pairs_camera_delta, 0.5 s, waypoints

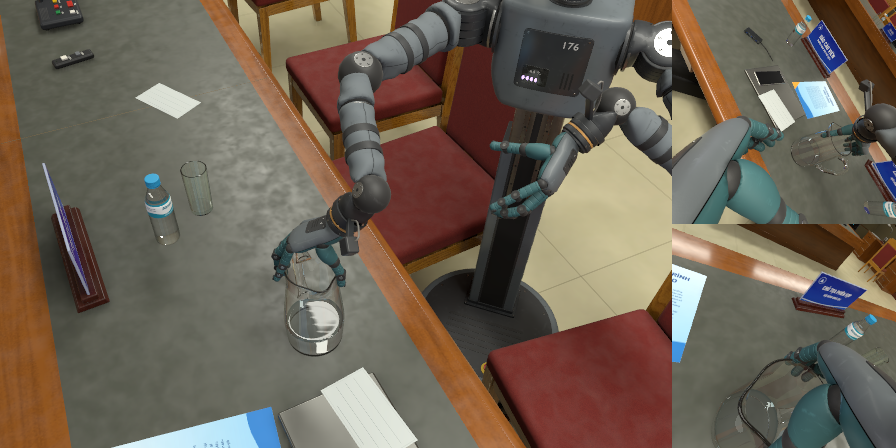R -48 97 1179, 0 76 65, -98 -12 14, 96, tips 15 -12 122, 22 106 124, 4 98 125, -12 97 121, -28 104 102. L 279 -82 1125, -88 10 46, 6 -95 32, 96, tips 15 12 123, 21 -106 124, 4 -106 125, -13 -107 122, -28 -104 102. Camera 1101, -1 -70 -72

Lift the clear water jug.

R: position x=+1 y=+1 z=+1 rotation rx=+0.3 ry=-0.2 rz=+0.2 grip=-14 thumb thumb_x=+1 thumb_y=+36 thumb_z=+3 index index_x=-2 index_y=-24 index_z=+5 middle middle_x=+0 middle_y=-16 middle_z=-1 ring ring_x=+0 ring_y=-6 ring_z=+1 little little_x=+0 little_y=-1 little_z=+1 | L: position x=+0 y=+0 z=+0 rotation rx=+0.0 ry=+0.0 rz=+0.0
